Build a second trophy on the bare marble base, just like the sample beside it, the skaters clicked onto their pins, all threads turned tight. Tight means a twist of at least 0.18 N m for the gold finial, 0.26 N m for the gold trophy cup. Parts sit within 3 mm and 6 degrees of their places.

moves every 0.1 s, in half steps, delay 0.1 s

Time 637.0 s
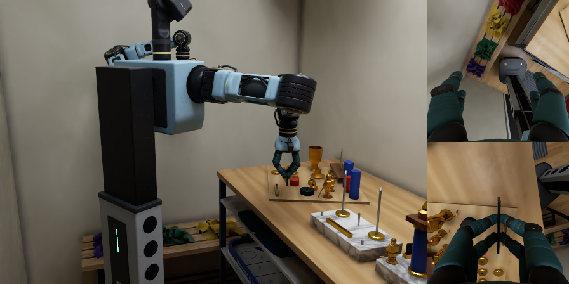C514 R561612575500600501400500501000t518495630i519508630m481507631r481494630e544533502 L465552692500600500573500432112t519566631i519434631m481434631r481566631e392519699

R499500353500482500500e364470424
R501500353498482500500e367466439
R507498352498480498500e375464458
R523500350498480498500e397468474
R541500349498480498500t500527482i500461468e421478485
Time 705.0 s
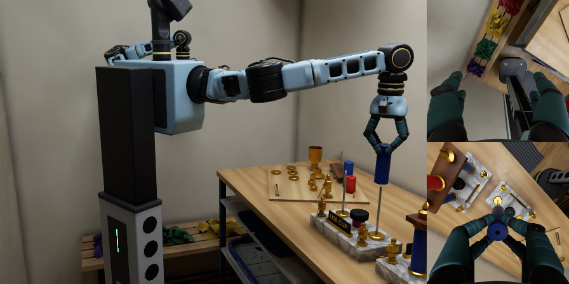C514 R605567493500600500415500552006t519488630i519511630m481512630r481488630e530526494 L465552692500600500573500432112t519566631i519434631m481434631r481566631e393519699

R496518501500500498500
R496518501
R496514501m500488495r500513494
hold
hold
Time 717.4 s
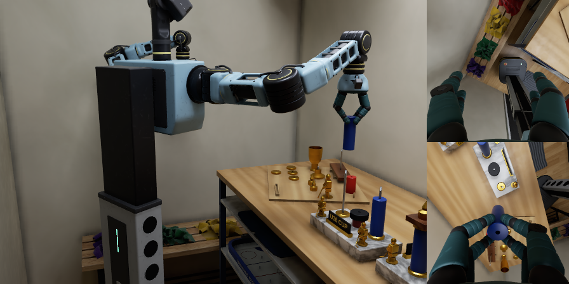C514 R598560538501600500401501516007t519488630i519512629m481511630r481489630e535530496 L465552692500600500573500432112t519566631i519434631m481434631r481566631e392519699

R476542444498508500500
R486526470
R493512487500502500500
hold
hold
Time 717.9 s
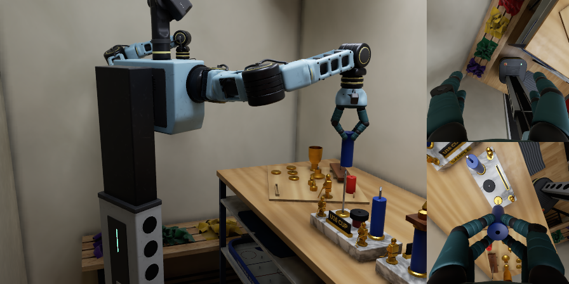C514 R594567528501600500402501520007t519488630i519512629m481511630r481489630e528527493 L465552692500600500573500432112t519566631i519434631m481434631r481566631e392518699

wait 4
R496498501
hold
hold
hold
R498504500
R498510500
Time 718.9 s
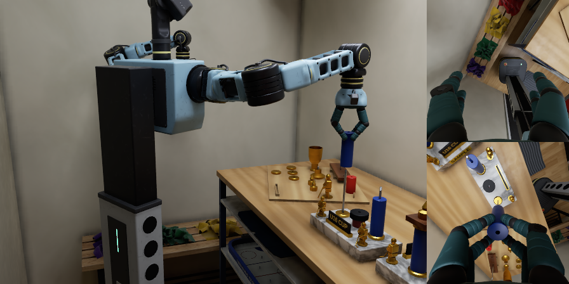C514 R594567528501600500402501520007t519488630i519512629m481511630r481489630e528527493 L465552692500600500573500432112t519566631i519434631m481434631r481566631e392518699

R498516500
R496518499502500500500
R496518499
R496514499
hold
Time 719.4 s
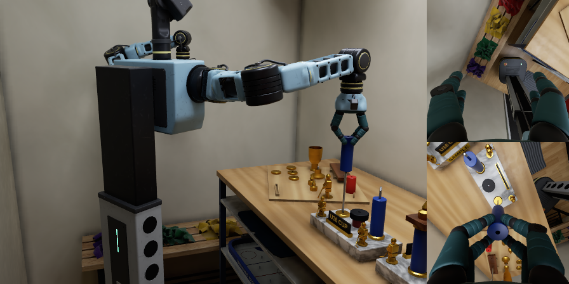C514 R594571528501600501402500520007t519488630i519512629m481511630r481489630e527527492 L465552692500600500573500432112t519566631i519434631m481434631r481566631e392518699

hold
R498500500
hold
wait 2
R498502498
R498506498
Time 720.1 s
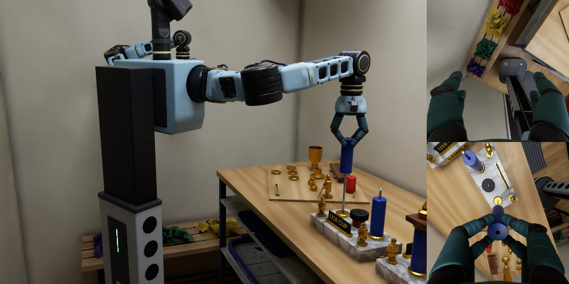C514 R594572528501600501402501520007t519488630i519512629m481511630r481489630e527527492 L465552692500600500573500432112t519566631i519434631m481434631r481566631e392518699

hold
R496504501
R494502499
hold
R497500496
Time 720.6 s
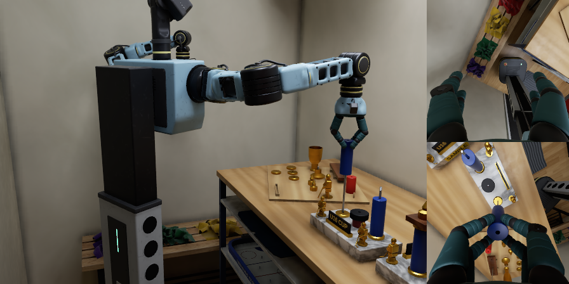C514 R594573528501600501402501520007t519488630i519512629m481511630r481489630e526527492 L465552692500600500573500432112t519566631i519434631m481434631r481566631e392518699

hold
R500500498
R500502500
R498508500
R496518501
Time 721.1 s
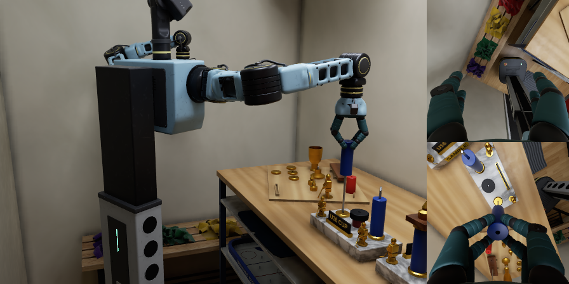C514 R594573528501600501402500520007t519488630i519512629m481511630r481489630e527527492 L465552692500600500573500432112t519566631i519434631m481434631r481566631e392518699

R494538499
R496554499
R498566498
R498570500e500506500
R498572500e504510501
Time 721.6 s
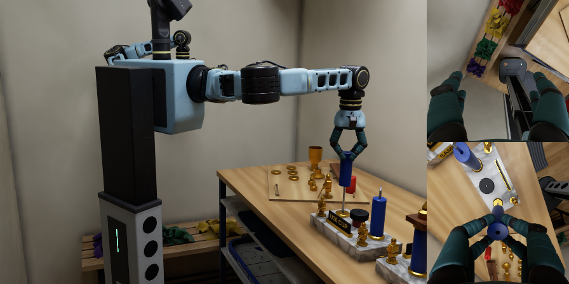C514 R594583528500600501402500520007t519488630i519512629m481511630r481489630e526527492 L465552692500600500573500432112t519566631i519434631m481434631r481566631e392518699

R496574501e504508501
R496572499e504506501
R496570499e507502503
R496558499e511506504
R498544498
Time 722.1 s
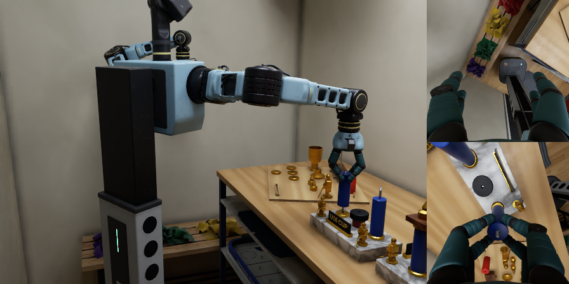C514 R594600528500600501402500520007t519488630i519512629m481511630r481489630e528529492 L465552692500600500573500432112t519566631i519434631m481434631r481566631e393519699

R498526500
hold
hold
hold
hold
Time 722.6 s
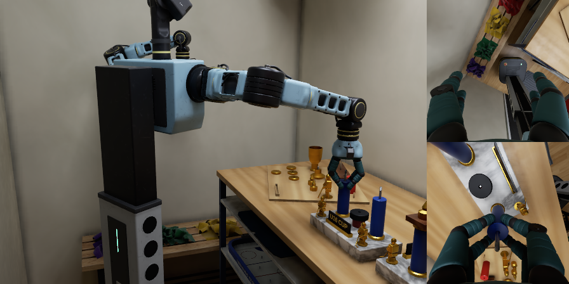C514 R594603528501600501402501520007t519488630i519512629m481511630r481489630e528529493 L465552692500600500573500432112t519566631i519434631m481434631r481566631e392518699

R498500498
Rt500503499i500495498m500493497r500507497
Rt499500500i500500501m500501500r500499500
Rt500498500i500502500m500502500r500498500
Rt500496500i500504500m500504500r500496500
Rt500494500i500506500m500507500r500493500
Rt500492501i500508501m500508501r500492501
Rt500494501i500506501m500506501
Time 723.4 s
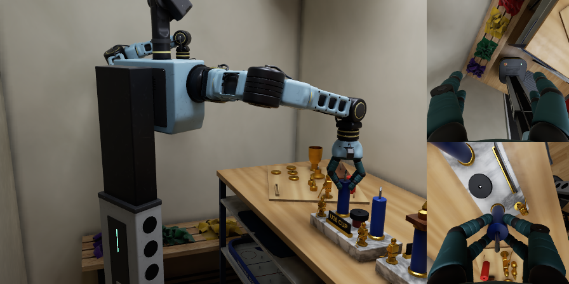C514 R594603528501600501402500520020t519482630i519518630m481518630r481482630e528529493 L465552692500600500573500432112t519566631i519434631m481434631r481566631e392518699

Rt500497501i500503501r500497501
R498488498
R498474500
R497450505
R497424513500498500500
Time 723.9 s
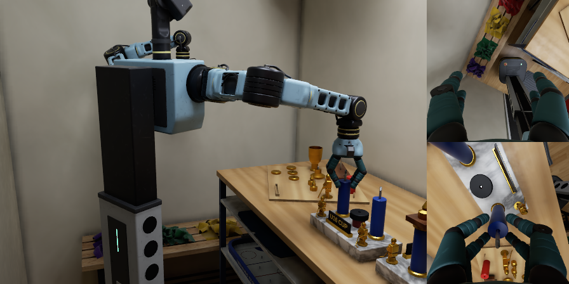C514 R594600528501600501402501520026t519479631i519521631m481521631r481479631e528529492 L465552692500600500573500432112t519566631i519434631m481434631r481566631e392518699

R492414532500494500500t500495500i500505500m500505500r500495500
R487426558500488500500e516504507
R482452591500482500500
R478476623500476500500
R475490646500472502500
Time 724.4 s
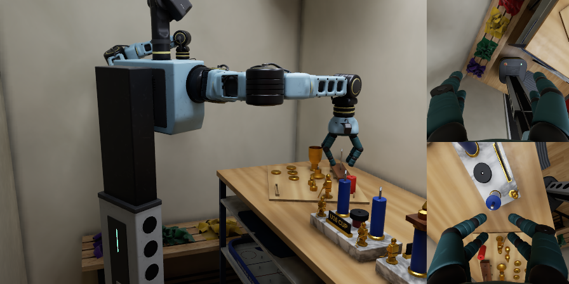C514 R592587542501600500401501511035t519474631i519525631m481525631r481474631e531529494 L465552692500600500573500432112t519566631i519434631m481434631r481566631e392519699

R473496659500470502500
R472500663500468502500
R470502663500468500500
R470514663502468500500
R470534663502468500500
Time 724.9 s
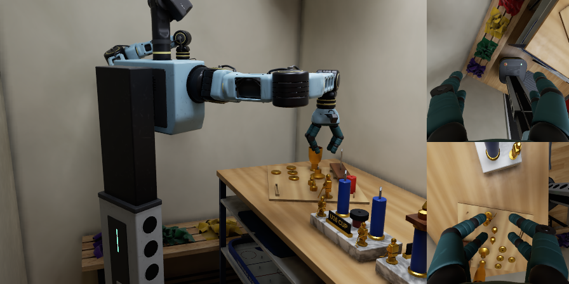C514 R587587575500600499401500489036t519474631i519526631m481526631r481474631e551532508 L465552692500600500573500432112t519566631i519434631m481434631r481566631e392519699

R470562663502468500500
R470590665502468500500
R472610665502468500500e566548644
R472620665502468500500
R474620652502470500500
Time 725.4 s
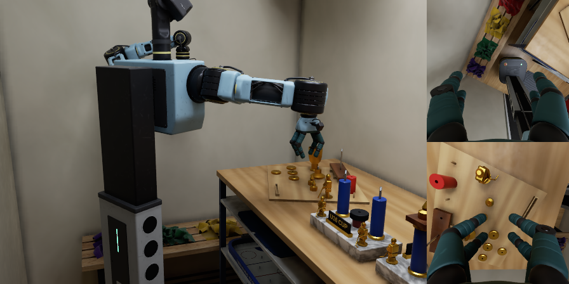C514 R582603606499600499405499469036t519474631i519526631m481526631r481474631e564539529 L465552692500600500573500432112t519566631i519434631m481434631r481566631e392519699

R475616636502474498500
R479602606504480497500
R485578575504486497500
R492550542504490497500
R498526519
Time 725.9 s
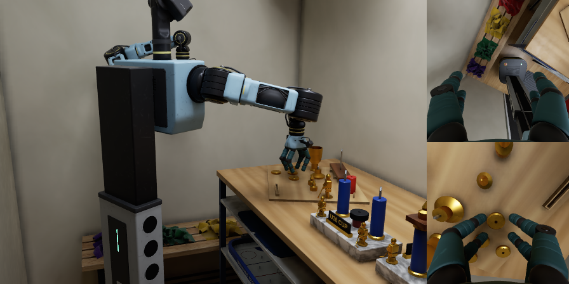C514 R578624631499600499412499453036t519474631i519526631m481526631r481474631e568551557 L465552692500600500573500432112t519566631i519434631m481434631r481566631e392519699

hold
hold
R500500498
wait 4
R501500496
hold
